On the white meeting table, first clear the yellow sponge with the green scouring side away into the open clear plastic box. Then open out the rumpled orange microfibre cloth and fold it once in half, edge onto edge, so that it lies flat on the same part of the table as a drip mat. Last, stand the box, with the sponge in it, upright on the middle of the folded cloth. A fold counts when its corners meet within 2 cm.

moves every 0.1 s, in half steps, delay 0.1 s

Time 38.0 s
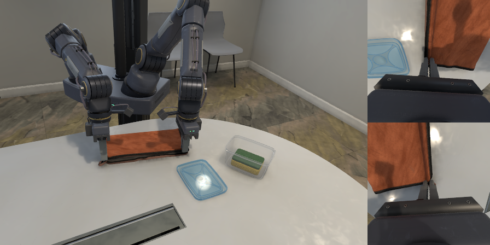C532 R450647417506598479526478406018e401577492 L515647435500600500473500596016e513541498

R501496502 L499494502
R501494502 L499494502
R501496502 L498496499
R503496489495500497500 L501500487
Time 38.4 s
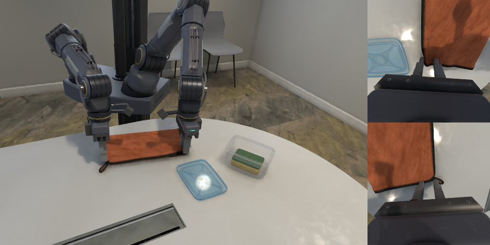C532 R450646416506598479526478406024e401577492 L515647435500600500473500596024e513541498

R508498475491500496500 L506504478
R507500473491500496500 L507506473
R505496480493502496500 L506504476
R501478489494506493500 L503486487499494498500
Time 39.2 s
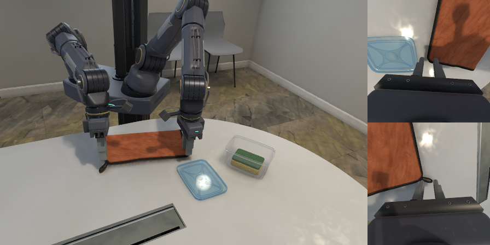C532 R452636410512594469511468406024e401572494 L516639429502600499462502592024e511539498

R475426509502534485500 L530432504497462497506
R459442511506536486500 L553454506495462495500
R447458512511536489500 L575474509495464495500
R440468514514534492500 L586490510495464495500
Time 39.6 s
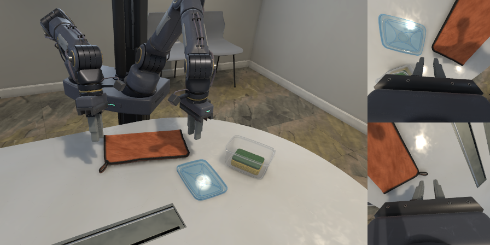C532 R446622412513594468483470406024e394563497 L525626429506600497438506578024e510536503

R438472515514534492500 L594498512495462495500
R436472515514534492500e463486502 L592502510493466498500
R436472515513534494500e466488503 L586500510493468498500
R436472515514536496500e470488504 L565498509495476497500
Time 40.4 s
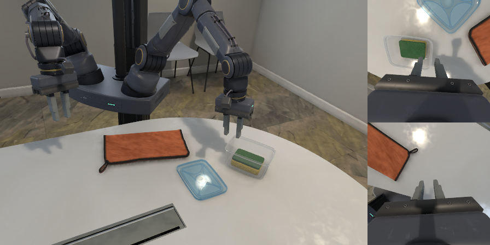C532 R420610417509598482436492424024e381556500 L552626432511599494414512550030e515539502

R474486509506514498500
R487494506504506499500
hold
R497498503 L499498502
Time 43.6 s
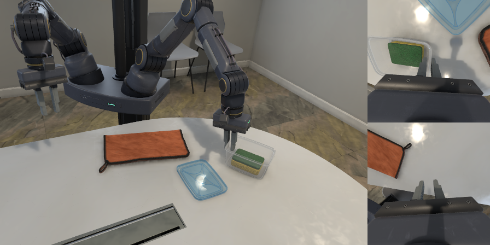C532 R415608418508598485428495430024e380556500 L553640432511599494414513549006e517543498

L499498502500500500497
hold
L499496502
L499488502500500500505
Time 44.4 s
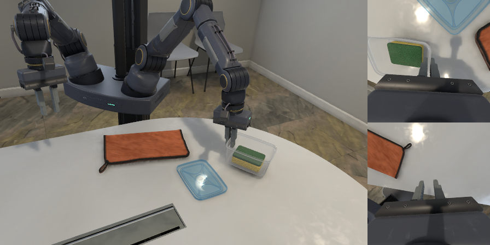C532 R415608418508598485428495430024e380556500 L551634431511599494414512549006e515540500

L419470506500480500500e476474519
L400486506499476498500
L396496506500474500500
L392500507500474500500
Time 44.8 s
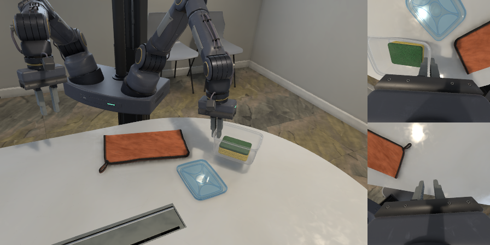C532 R415608418508598485428495430024e380556500 L534628432512599495408513536006e509535504

L394500506500474500500
L396498506500476500500
L398498505501476502500
L395498504501474502500
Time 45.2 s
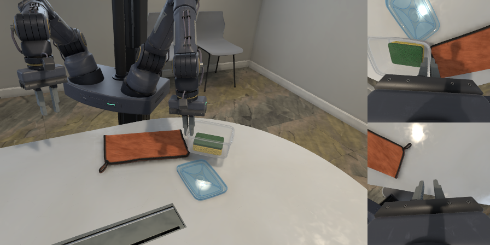C532 R415608418508598485428495430024e380556500 L512629433513599498403513518006e503533503

L395500504500474500500
L400500505500474500500
L402500504500474500500
L402498504500474500500
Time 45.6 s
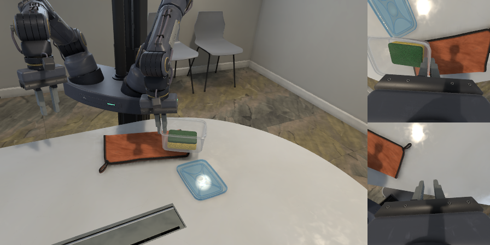C532 R415608418508598485428495430024e380556500 L490629434513599500401513499006e497532500

L402500504498476501500
L412498503498478501500
L429498505500480500500
L447498504500486500500
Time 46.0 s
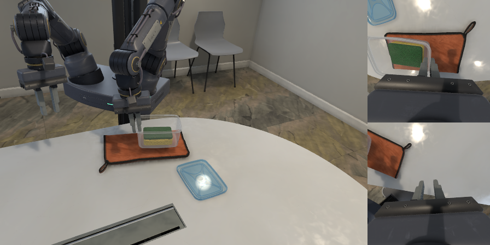C532 R415608418508598485428495430024e380556500 L471629434513599502403513482006e491533495

L468500505500492500500
L486498504
hold
hold
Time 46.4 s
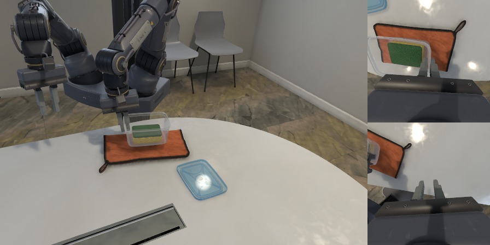C532 R415608418508598485428495430024e380556500 L465629434513599503404513476006e489533494

hold
L500508500
L500518500
L500526500
L500528500
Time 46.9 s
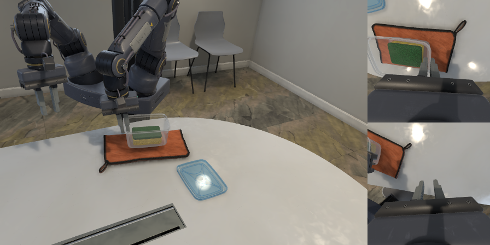C532 R415608418508598485428495430024e380556500 L465632434512599503404513477006e488535492

L498526501
L498520501500500500516
L501510502
hold
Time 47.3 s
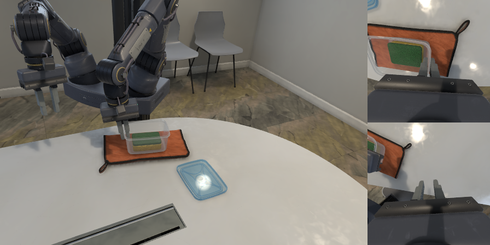C532 R415608418508598485428495430024e380556500 L465638434512599503404513477006e488536490

L499498502
hold
hold
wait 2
L497484503e507502502
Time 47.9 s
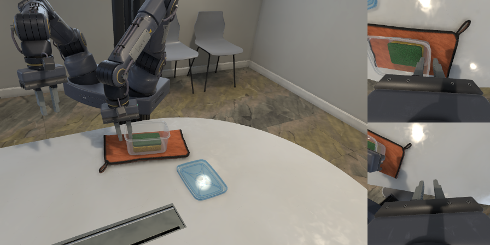C532 R415608418508598485428495430024e380556500 L465638434512599503404513477022e488536490

L496468501
L496448501
L495430505500500500540
L510420522500500500540
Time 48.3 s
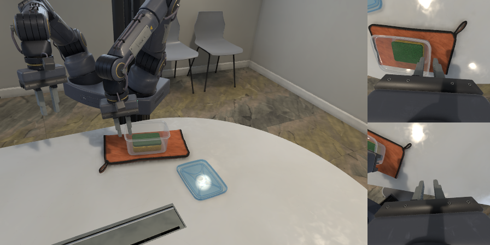C532 R415608418508598485429495430024e380556500 L464630434512599503404513477022e489534494

L528416540500500500540
L539420552500500500540
L538428550500500500540
L529446538500500500540
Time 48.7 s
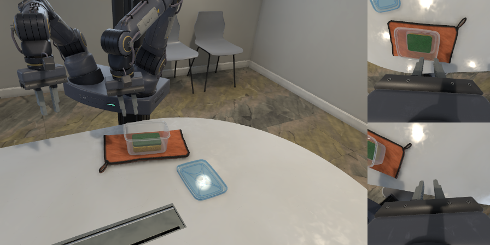C532 R415608418508598485429495430024e380556500 L470613442512599503404512477040e495528509

L516466522500500500533
L507484511
L502494506
hold
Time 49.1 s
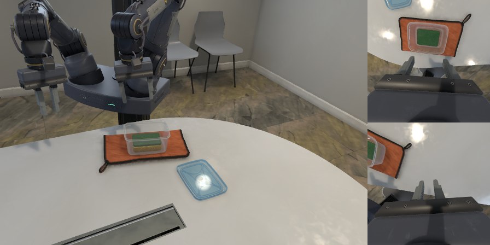C532 R415608418508598485428495430024e380556500 L474607446512599503404512477080e497527513

hold
hold
hold
hold
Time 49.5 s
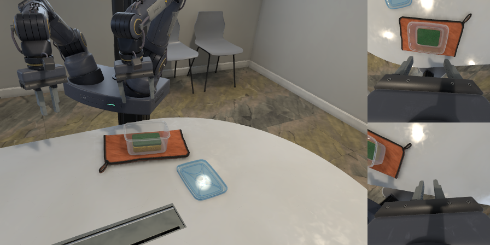C532 R415608418508598485429495430024e380556500 L474607446512599503404512477080e497527513

hold
hold
hold
hold
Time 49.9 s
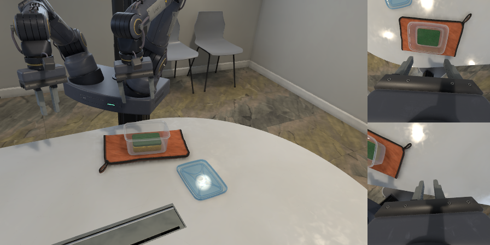C532 R415608418508598485429495430024e380556500 L474607446512599503404512477080e497527513

done
